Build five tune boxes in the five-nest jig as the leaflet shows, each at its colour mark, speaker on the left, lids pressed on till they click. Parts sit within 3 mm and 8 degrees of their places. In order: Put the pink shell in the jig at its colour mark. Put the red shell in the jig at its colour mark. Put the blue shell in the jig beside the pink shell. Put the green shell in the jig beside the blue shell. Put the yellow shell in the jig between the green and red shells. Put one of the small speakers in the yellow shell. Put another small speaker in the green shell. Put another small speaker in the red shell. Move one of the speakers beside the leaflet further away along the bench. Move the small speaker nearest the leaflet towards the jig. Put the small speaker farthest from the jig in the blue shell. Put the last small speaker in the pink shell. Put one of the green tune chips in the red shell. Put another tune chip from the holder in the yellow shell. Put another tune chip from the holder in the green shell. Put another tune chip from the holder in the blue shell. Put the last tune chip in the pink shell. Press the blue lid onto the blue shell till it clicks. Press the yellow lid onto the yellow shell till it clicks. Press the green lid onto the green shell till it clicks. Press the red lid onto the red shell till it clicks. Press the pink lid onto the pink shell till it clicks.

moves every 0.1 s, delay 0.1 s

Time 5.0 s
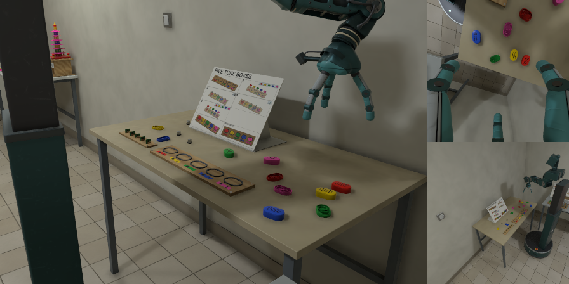C519 R571556472500600500588500548148t500416653i573542653m427542653e524478479

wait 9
R499502501500499500500
R497511505500494501500t500506500i495497500m505497500
R495523510500487501500t500512500i490494500m510494500
R492538516500479502500i490494500m510494500
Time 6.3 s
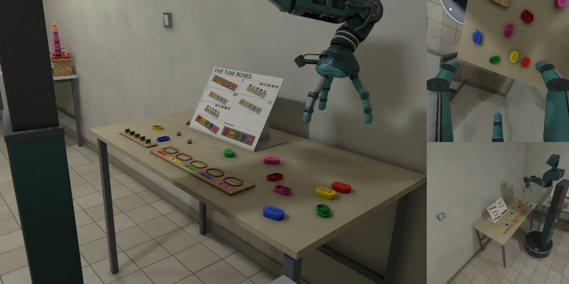C519 R570559474499600500585501553145t500419653i570540653m430540653e524479480

R492538516500479502500t500509500i491495500m509495500
R495523510500488501500t500506500i491495500m509495500
Rt500505500i491495500m509495500
Rt500505500i491495500m509495500
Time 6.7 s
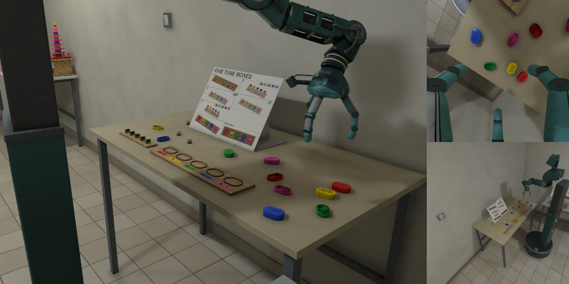C519 R568571479497600500570502571118t500431653i558533653m442533653e522487485

Rt500507500i491495500m509495500
R500500500t500508500i490495500m510495500
Rt500508500i490494500m510494500
Rt500508500i490494500m510494500
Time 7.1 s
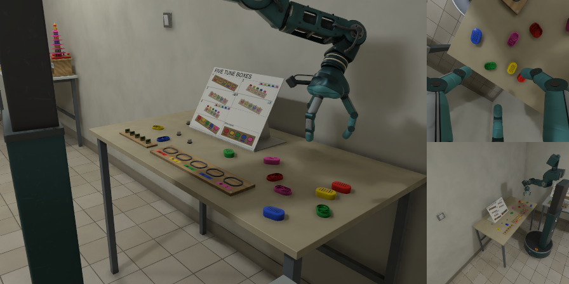C519 R568571478497600500571502571096t500440653i547527653m453527653e522487485

R500500501t500508500i490494495m510494495
Rt500508500i490494490m510494490
Rt500508499i493496491m507496491
Rt500511495i496498493m504498493
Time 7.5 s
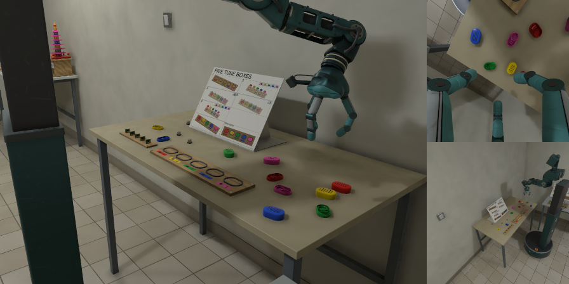C519 R568571479497600500571502571069t500449653i534519646m466519646e522487485

Rt500512491
Rt500510492i498499498m502499498
R499504502500498500500t500508502i490494495m510494495
R496513506500492501500t500500499i500500499m500500499
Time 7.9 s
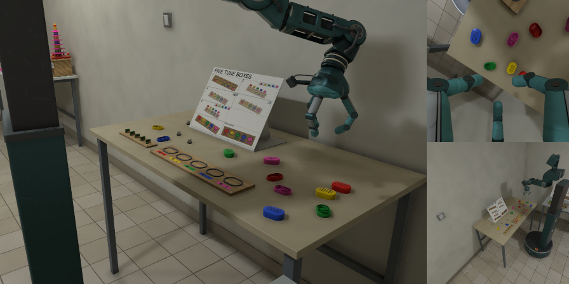C519 R568571479497600500571502571055t500463644i531518641m469518641e522487485

R493523511500485501500t500503497i498499499m502499499
R494520510500487501500t500498496i505503502m495503502
R497510506t500500496
hold
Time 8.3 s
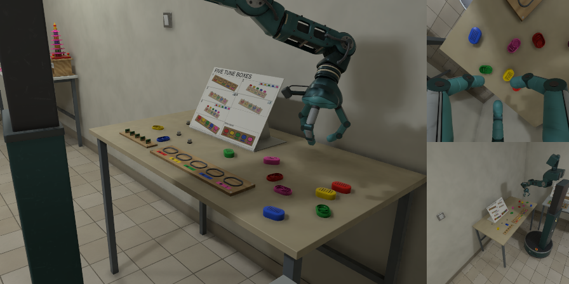C519 R565579482496600499558503581052t500464643i529517640m471517640e520490489

hold
hold
hold
hold
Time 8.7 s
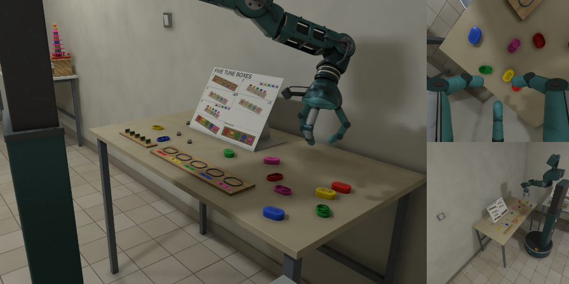C519 R566579482496600499558503581054t500464641i531518641m469518641e520491489

R500499499
hold
hold
R500500500
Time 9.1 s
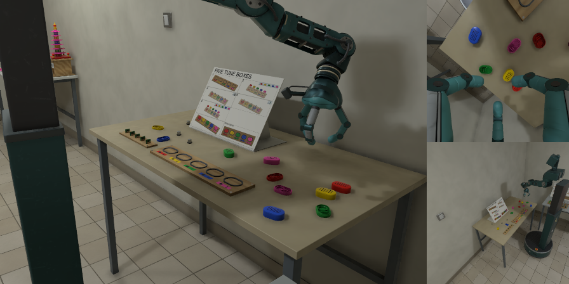C519 R566578482496600499558503581054t500464641i531518641m469518641e520491489

hold
R499504502500497500500
R496514507500491501500
R494519509500488501500
R496512506
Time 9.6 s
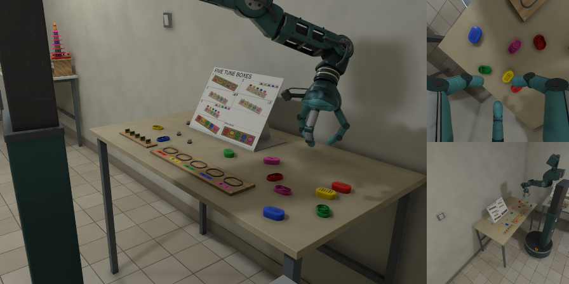C519 R565581483495600499554503584055t500464641i531518641m469518641e519493490

hold
R500500500
hold
hold
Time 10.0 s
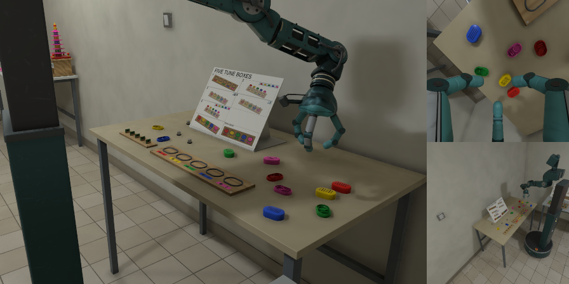C519 R564584485495600499548503588055t500464641i531518641m469518641e519494491

R497509505501494500500
R495517509501489501500
R495513507500491501500
R499504502
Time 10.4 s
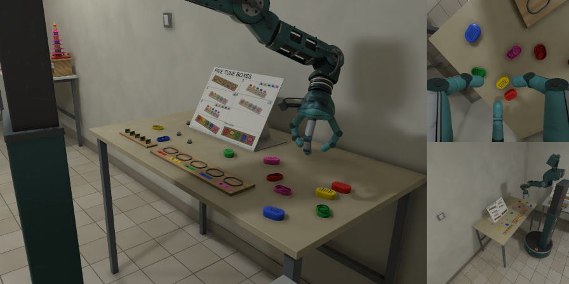C519 R563588486494600500541503591055t500464641i531518641m469518641e518496492

R501500500
hold
hold
hold
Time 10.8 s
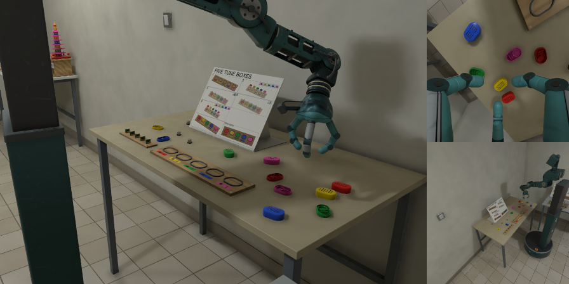C519 R562589487494600499538503592055t500464641i531518641m469518641e517497493

R496511505500494500500
R493519510500488500500
R494515508500490500500
R499505503
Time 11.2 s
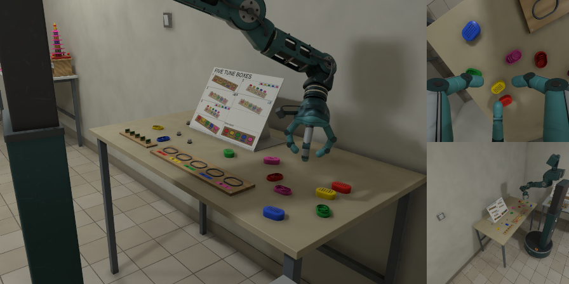C519 R561593489494600499530503595055t500464641i531518641m469518641e516499495

hold
hold
hold
hold
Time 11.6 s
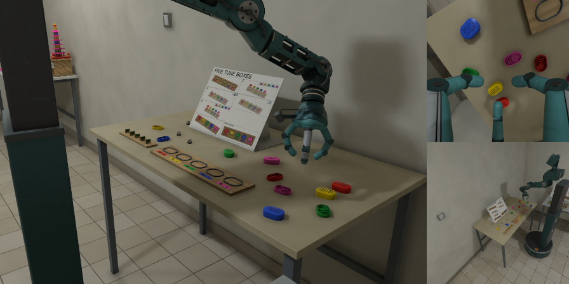C519 R561594490494600498527503596055t500464641i531518641m469518641e516499495

R497508505500495501500
R494515508500490501500
R495513506500492500500
hold
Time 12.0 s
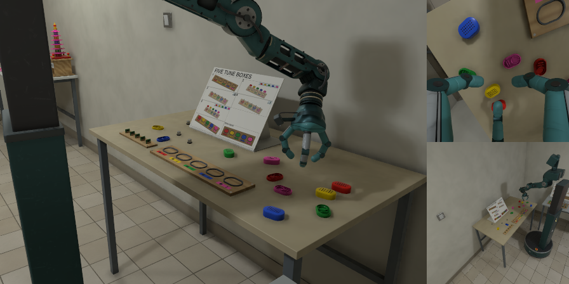C519 R559598491493600498520503598055t500464641i531518641m469518641e514503496

hold
hold
R497506503500496500500
R495512507501492501500
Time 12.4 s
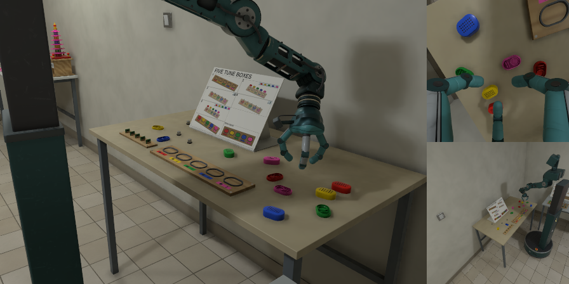C519 R559599492494600498517503598055t500464641i531518641m469518641e514502497

R496510506500493501500
hold
R500500500
hold
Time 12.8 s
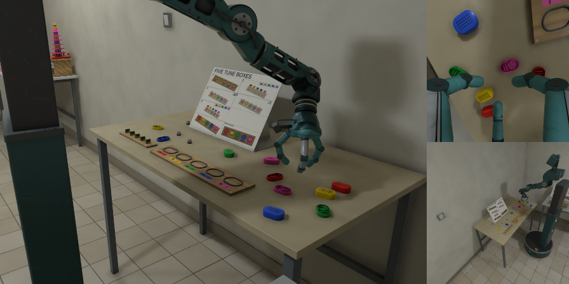C519 R558602494493600497509503600055t500464641i531518641m469518641e512506498

hold
hold
hold
R500500501
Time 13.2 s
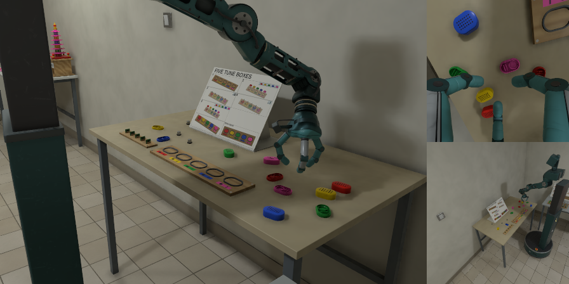C519 R558602494493600498509503600055t500464641i531518641m469518641e512506498

R501502501501499499500
R501504502501498499500
R502505503501496499500
R501507505501495500500e487522499
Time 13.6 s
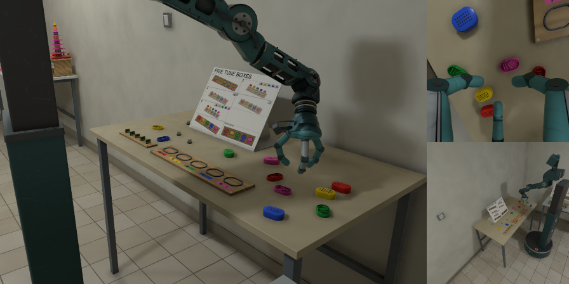C519 R558603494494600498507502600055t500464641i531518641m469518641e512506498

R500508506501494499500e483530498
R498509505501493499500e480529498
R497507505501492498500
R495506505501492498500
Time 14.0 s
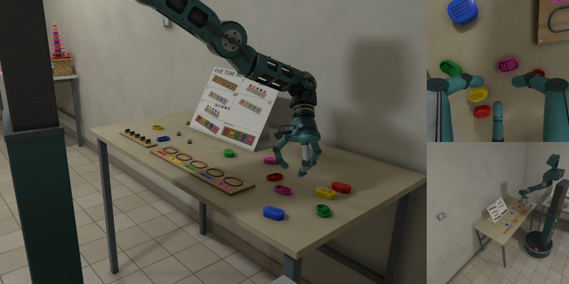C519 R558606496495600499498501600055t500464641i531518641m469518641e506516498

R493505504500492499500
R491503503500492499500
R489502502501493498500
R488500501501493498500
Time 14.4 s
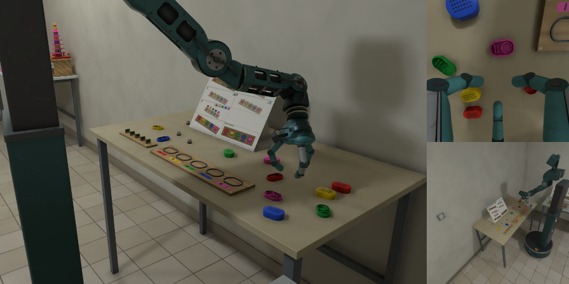C519 R555608498498600499486500599055t500464641i531518641m469518641e496527496

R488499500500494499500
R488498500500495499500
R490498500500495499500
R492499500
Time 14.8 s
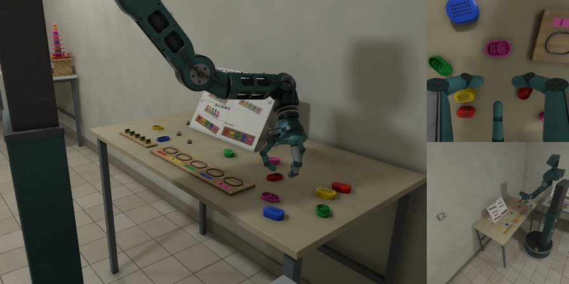C519 R550607498500600500477500597055t500464641i531518641m469518641e486536494

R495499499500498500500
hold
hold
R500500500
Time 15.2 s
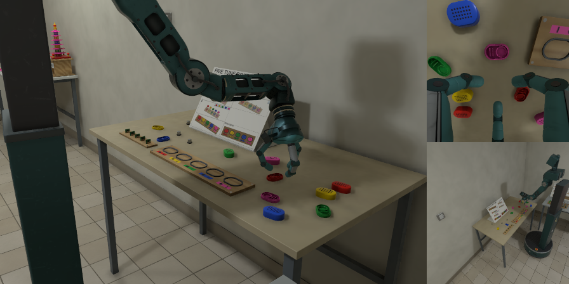C519 R548607498500600500474500597055t500464641i531518641m469518641e482538493

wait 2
R496501495
R489502487500499500500
R481507479500498501500
R476513473500497501500
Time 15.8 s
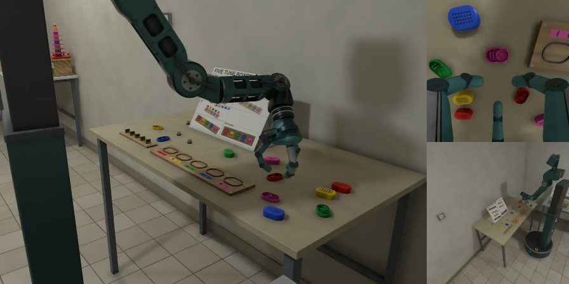C519 R546607496500600500474500597055t500464641i531518641m469518641e479540491

R479516477500497500500
R486516487
R494511495
R499505499500500499500
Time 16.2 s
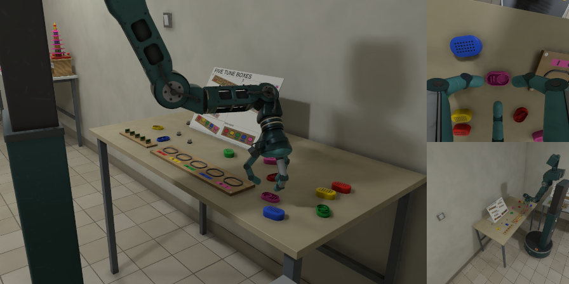C519 R538613487499600500471500596055t500464641i531518641m469518641e470545486

hold
R500499500500500500500
hold
hold
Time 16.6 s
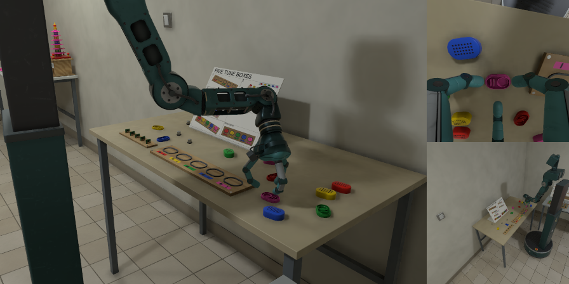C519 R537615486500600500471500596055t500464641i531518641m469518641e469546486

hold
R500505500
R499509500
R499512500
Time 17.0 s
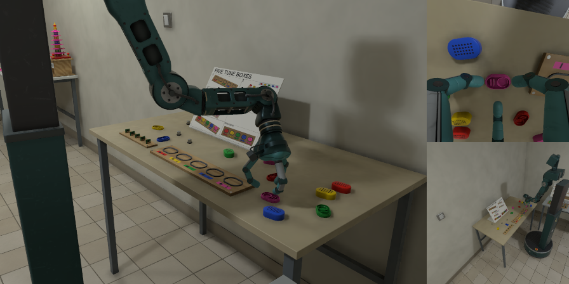C519 R537615486500600500471500596055t500464641i531518641m469518641e469546486

R500513500
R500513500
R500512500
R500509500
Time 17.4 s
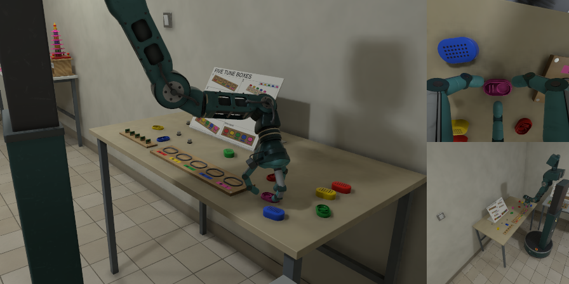C519 R537621486500600500471500596055t500464641i531518641m469518641e471545486

R500506500
hold
hold
hold
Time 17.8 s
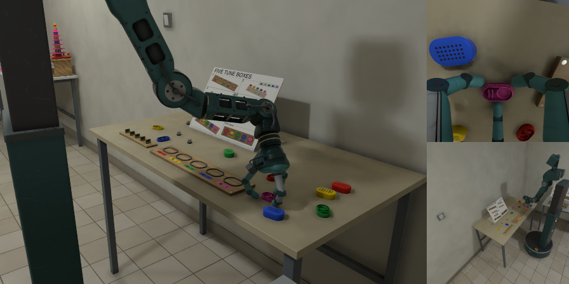C519 R537623486500600500471500596054t500464641i531518641m469518641e472545486

Rt500506495i496498495m504498495
hold
Ri496498496m504498496
Rt500501499i497498499m503498499
Ri496497500m504497500
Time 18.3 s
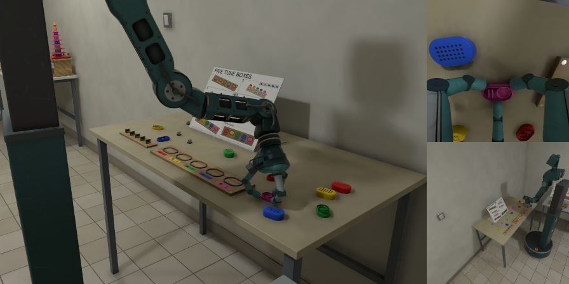C519 R537623486500600500471500596045t500470636i527516637m473516637e472545486

Rt500501500
Rt500502500i496497500m504497500
Rt500499501i499499499m501499499
Rt500501500i496498498m504498498
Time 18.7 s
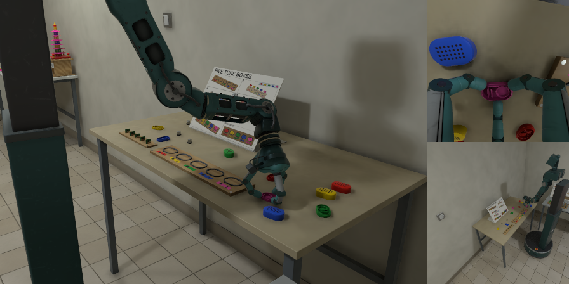C519 R537623486500600500471500596041t500469637i524514637m476514637e471545486

Rt500502499i495497497m505497497
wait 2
R500497500
R500492500
R500487500
R499485501
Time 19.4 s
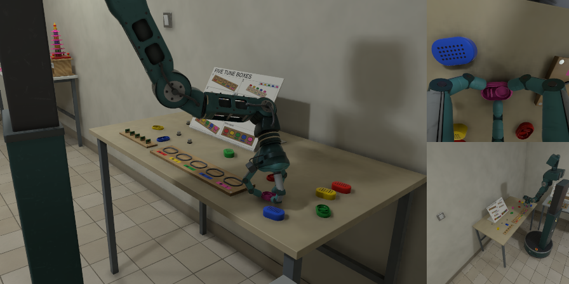C519 R537622486500600500471500596041t500469637i524514637m476514637e471545486

R496482505500501501500
R490480511499503501500
R482477520499505501500
R473477529499506501500
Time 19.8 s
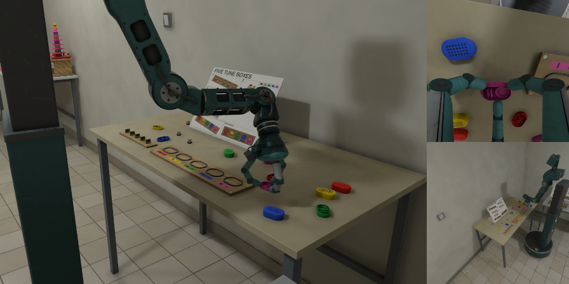C519 R535614489499600500472500596041t500469637i524514637m476514637e468546487

R466486534500506501500
R463497535500506500500
R465507530500505500500
R470513523501504500500
